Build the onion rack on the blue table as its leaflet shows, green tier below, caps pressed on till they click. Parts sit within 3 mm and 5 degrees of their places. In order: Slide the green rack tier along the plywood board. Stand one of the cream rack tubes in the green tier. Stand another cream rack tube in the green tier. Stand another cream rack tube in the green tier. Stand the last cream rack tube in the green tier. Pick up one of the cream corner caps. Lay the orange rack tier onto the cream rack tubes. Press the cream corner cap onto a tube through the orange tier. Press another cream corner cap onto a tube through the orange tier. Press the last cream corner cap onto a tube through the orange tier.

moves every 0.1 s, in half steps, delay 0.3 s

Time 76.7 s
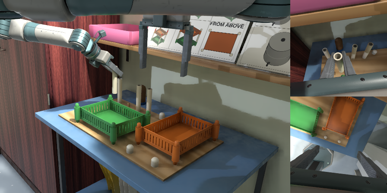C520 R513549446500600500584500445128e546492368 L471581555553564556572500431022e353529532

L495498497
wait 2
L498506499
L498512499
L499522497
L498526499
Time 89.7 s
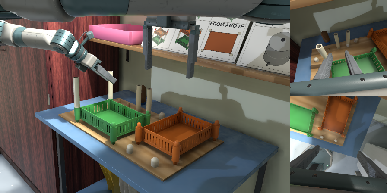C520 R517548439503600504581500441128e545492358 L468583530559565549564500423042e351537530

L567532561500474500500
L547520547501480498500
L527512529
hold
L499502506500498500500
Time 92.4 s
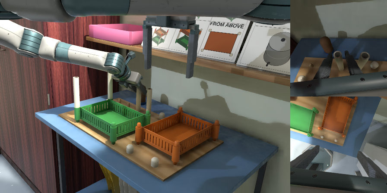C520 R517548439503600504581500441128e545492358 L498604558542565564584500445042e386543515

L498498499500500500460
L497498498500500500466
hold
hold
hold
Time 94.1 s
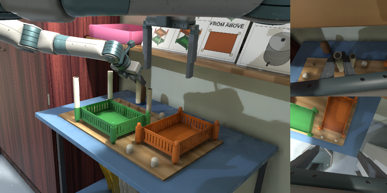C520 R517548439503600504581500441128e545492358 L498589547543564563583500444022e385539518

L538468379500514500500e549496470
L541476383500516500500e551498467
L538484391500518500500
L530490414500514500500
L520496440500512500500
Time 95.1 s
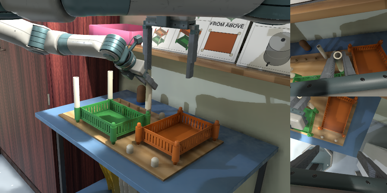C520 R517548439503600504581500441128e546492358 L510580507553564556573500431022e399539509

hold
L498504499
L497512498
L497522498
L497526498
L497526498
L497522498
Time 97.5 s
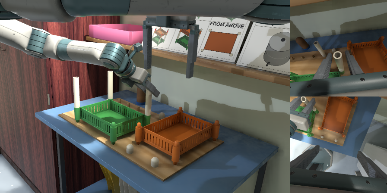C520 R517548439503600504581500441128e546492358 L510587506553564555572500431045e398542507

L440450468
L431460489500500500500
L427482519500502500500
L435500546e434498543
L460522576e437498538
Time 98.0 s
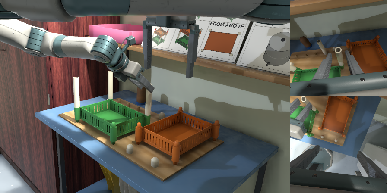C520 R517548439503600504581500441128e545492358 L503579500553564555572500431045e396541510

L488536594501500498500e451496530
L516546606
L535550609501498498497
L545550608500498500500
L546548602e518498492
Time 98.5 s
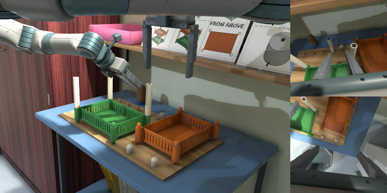C520 R516548439503600504581500441128e545492358 L492580510554564555571500430045e384540518

L536538582500498500500
L527526559
L515512531500500500500
hold
hold
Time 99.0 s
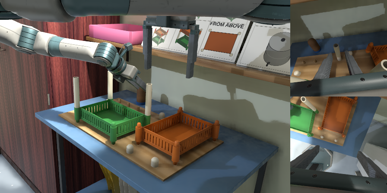C520 R517548439503600504581500441128e545492358 L501591533553564556573500431042e384540518

hold
L506508506
L514518515
L526534528
L534542537
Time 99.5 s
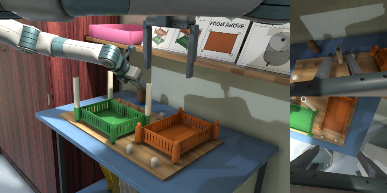C520 R517548439503600504581500441128e545492358 L503593537553564556573500431042e385540517

L533542535
L527534529
L520524521e529500482
L514518517
L508510511
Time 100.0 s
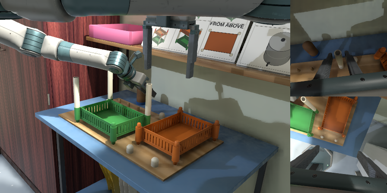C520 R517548439503600504581500441128e545492358 L510601543553564556573500431042e390542513

hold
hold
L497498498500500500460
L497496498500500500460
L497496498500500500460
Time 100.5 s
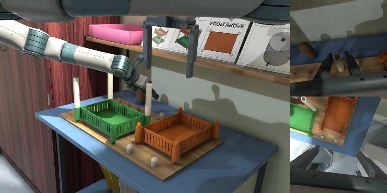C520 R517548439503600504581500441128e545492358 L513605546553564556573500431042e394542511

hold
hold
hold
L497498501500500500478
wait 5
L498484499
L497468498
L496450495
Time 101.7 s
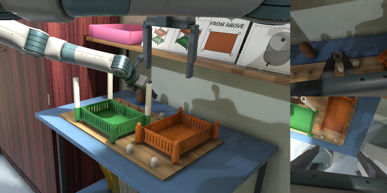C520 R517548439503600504581500441128e545492358 L513605546553564556573500431022e394542511

L491442488
L480436466500504500500e482476524
L467434440500508500500e466478531
L453436416500512500500e458482534
L447438402500514500500e457488531
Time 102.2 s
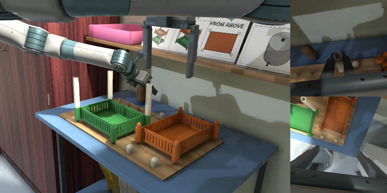C520 R517548439503600504581500441128e545492358 L512598546553564556572500431022e393540513

L443442392500514500500e460490526
L441446389500514500500e469494519
L441454384500516500500e474498513
L442464383499516502500e482502508
L444476379499516502500e487510502
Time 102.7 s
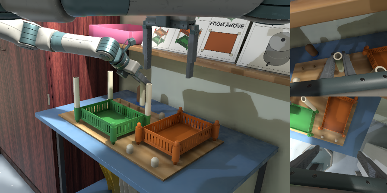C520 R517548439503600504581500441128e545492358 L504585529557564551567500426022e384536520

L443486376500516500500e494516494
L444498375500516500500e499522490
L447504374500516500500e504528484
L452510377500518500500e508530482
L456512383499518502500e513530477
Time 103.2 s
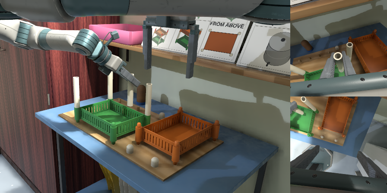C520 R517548439503600504581500441128e545492358 L492578504563564544558500418022e379537521

L465510407500514500500e514524480
L475508433499510502500
L486504464
hold
hold
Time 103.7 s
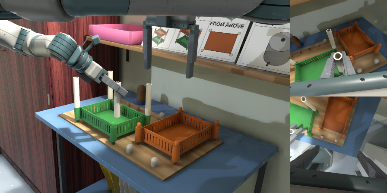C520 R517548439503600504581500441128e545492358 L482579479568564536547501412022e381543518

L497498498
L497498498
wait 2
L497504498
L497512498
L497522498
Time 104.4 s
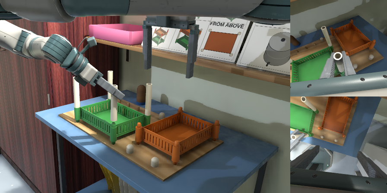C520 R517548439503600504581500441128e545492358 L481580474568565535545501411022e382544516

L497528498
L497530498
L497526498
L497516498
hold
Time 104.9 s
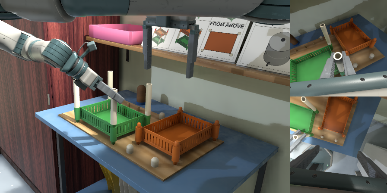C520 R517548439503600504581500441128e545492358 L481584474568565535545501411022e381546516

hold
L498502499500500500523
hold
hold
hold
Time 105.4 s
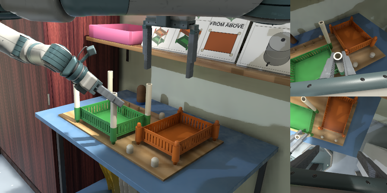C520 R517548439503600504581500441128e545492358 L480587474568564535545501411022e380549515

hold
hold
hold
hold
hold
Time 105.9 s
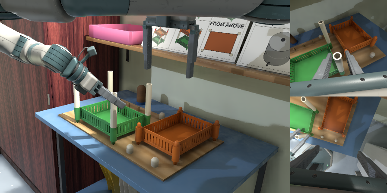C520 R517548439503600504581500441128e545492358 L481587474568564535545501411045e380549515

hold
L487488495e499492506
L474476490e498490508
L456460480e497488510
L449448476e501488507
L456438484500502500500e498476515
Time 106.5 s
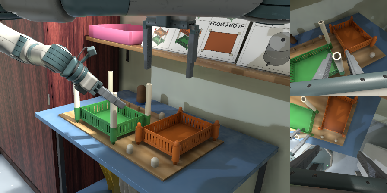C520 R517548439503600504581500441128e545492358 L480587474568564535545501411045e380549515

L472434500499504502500e499462522
L496436523499508502500e491450532
L517446544498510503500e483444539
L534472570497510505500e464448544
L543500591496512507490e451452542
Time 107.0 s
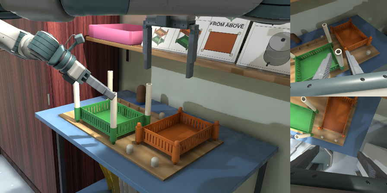C520 R517548439503600504581500441128e545492358 L472576470568565534544500410045e380544517

L545528603496512507500e445464536
L543544607496512507500e449474529
L543556607496510507500e461486520
L547564604497508505500e478492511
L552570596497508505500
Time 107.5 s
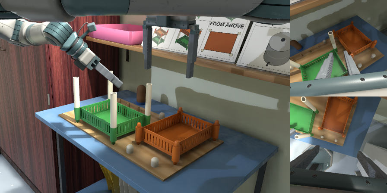C520 R517548439503600504581500441128e545492358 L479572485568568527537500407035e373534526

L556574591499506506500
L562578585499504506500
L564580582499504506500
L568582575e556510474
L569582573498502503500
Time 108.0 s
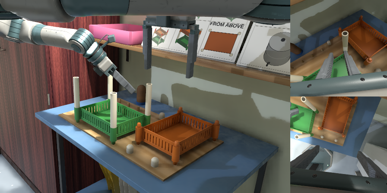C520 R517548439503600504581500441128e545492358 L490586507566572521531500405035e369532528

L570582567498502503500
L569578562500500504500
L556562547501500503500
L540544531501500503500
L520524518
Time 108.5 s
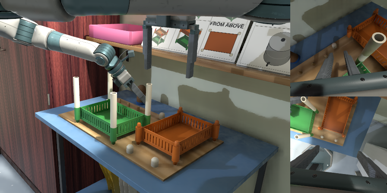C520 R517548439503600504581500441128e545492358 L505604524563575518529499404035e380534523

R496496500
hold
hold
hold
L505506498
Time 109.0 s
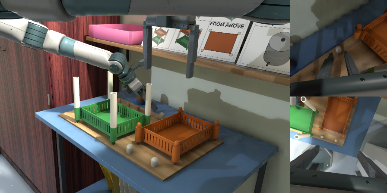C520 R517548439503600504581500441128e545492358 L514613531562577518528500404035e391536516

L512516500
L523530504
L530540508
L530540508
L526532508
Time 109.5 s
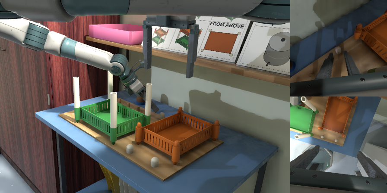C520 R517548439503600504581500441128e545492358 L516615531562577518528500404035e392536515

L518522505
L511516504
L506508501
hold
hold
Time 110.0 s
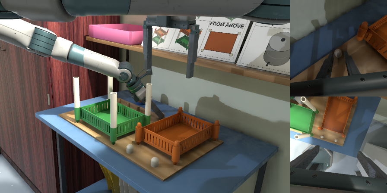C520 R517548439503600504581500441128e545492358 L522623533561577518528500404035e401540506

L497496498500500500465
hold
hold
hold
hold
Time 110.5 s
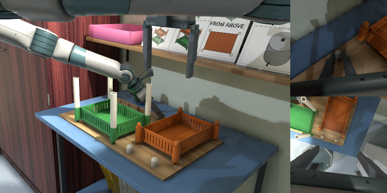C520 R517548439503600504581500441128e545492358 L523624533561577518528500404024e403541504

hold
hold
hold
L495496497
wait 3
L484484496
L473470492e470484536
L458450488
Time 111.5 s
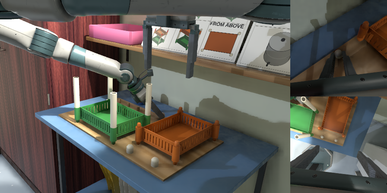C520 R517548439503600504581500441128e545492358 L523624533561577518528500404024e403541504

L444436485
L427420487498502499500
L413408488498504499500
L402402491500506500500e398450576
L395402491500506500500e397446568
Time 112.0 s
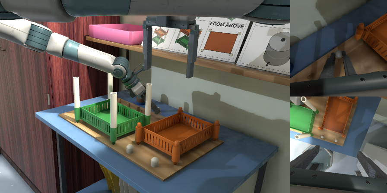C520 R517548439503600504581500441128e545492358 L516615532562577519529500404024e395537513

L388412492499506502500e392446561
L379424494e384456552
L371440496497504501500e377466543
L363456499e373474534
L360472504e368476527
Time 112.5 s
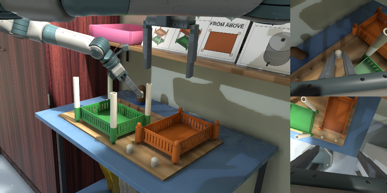C520 R517548439502600504581500441128e545492358 L495596530563576517526501403024e372527528

L359486510
L358504516499498502500
L359516522499496502500
L361526527500496500500
L365534532500494500500e374498484
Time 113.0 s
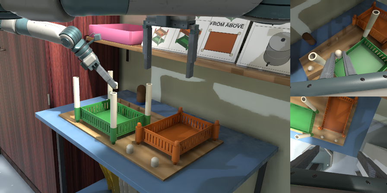C520 R517548439503600504581500441128e545492358 L466588531563576516525500403024e344522536

L368538536500494500500
L377540534500494500500
L401534529
L430526523500496500500
L461514512
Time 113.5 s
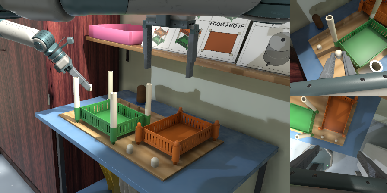C520 R517548439503600504581500441128e545492358 L437595537562576518528500404024e316522533

hold
hold
hold
hold
hold
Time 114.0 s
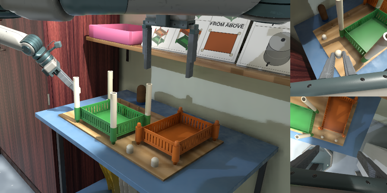C520 R517548439503600504581500441128e545492358 L426599541561576520530500405024e303522530

hold
hold
L501500498
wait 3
R505512503500500500460
R514530512503502499460
R531560527505504496460
R546584537508508493460
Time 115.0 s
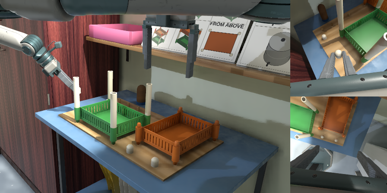C520 R517548439503600504581500441126e545492358 L426600541561576520531500405024e303522530

R555602545509508491460
R560610548512510491481
R562614549512510491500
R562614549512510491500e498544520
R562614549510510490500e498542529
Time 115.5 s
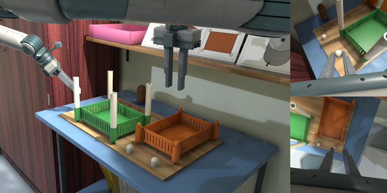C520 R525563446506600507579500438028e546497359 L426600541561576520531500405024e303522530

R561614550511510488500
R559612549511510488500
R557606546510508490500
R546584537509506491500
R534560526508504493500
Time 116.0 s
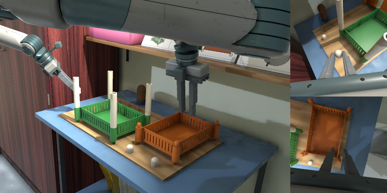C520 R538588457513598514574500432028e545507364 L426600541561576520531500405024e303522530

R517532514
hold
hold
hold
R503510502
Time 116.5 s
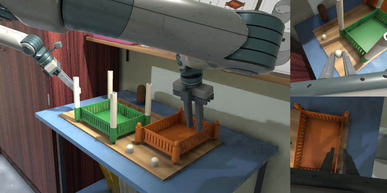C520 R547604463518597518571500430028e544515369 L426600541561576520530500405024e303522530

R506524506500502500500
R509546509
R510560510
R510560510
R509550508
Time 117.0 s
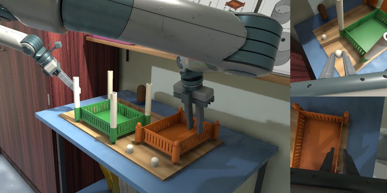C520 R547606464518597518571500429028e544516370 L426600541561576520531500405024e303522530

R505536507
R504526505
R502516501
hold
hold
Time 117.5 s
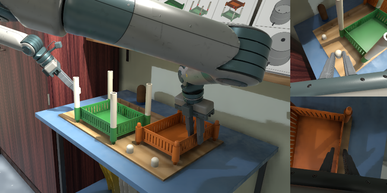C520 R549618466518597518570500429028e542522374 L426600541561576520530500405024e303522530

R500498500500500500472
hold
hold
hold
hold
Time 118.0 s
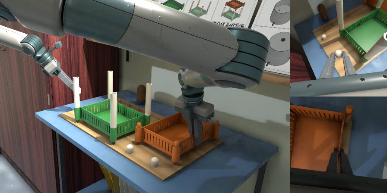C520 R550619466518597518570500429002e542523374 L426600541561576520530500405024e303522530

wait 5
R497484496500502500500
R493472492501504498500
R486452481501510498500
R475438470502518501500
R468430459502524501500
R465432455501526503500
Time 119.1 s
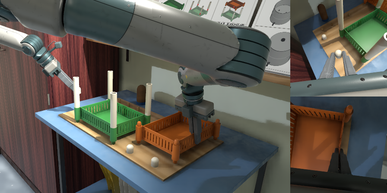C520 R550617466519597517569499428003e542522374 L426600541561576520530500405024e303522530

R470446463501522503500
R478462474501516503500
R487480486
R492490493
hold
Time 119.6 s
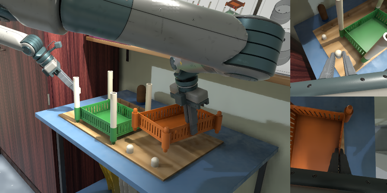C520 R544604458522596515557500418003e543517367 L426599541561576520530500405024e303522530

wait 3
R493488492502504501500
R486478483502510501500
R473458466502520501500e503480486
R460442452502528501500
R447428438502536501500
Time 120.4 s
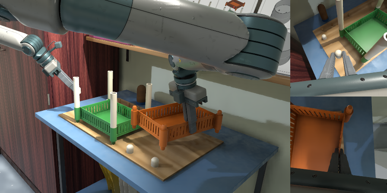C520 R543603456522597514554500416003e544516366 L426600541561576520530500405024e303522530

R438422431502542501500
R431418431502546501500
R427420438499546502500
R419422448499546502500
R413428458499548502500
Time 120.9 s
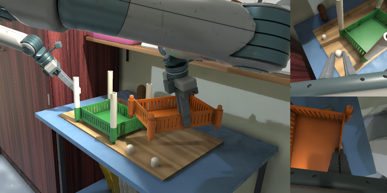C520 R534591446525596510535500406003e544512360 L426600541561576520530500405024e303522530

R405430469500548500500
R396436481499546502500e501486583
R389440497501546503500e497466611
R380446513501546503500e494442634
R380452534502544501500e481422657
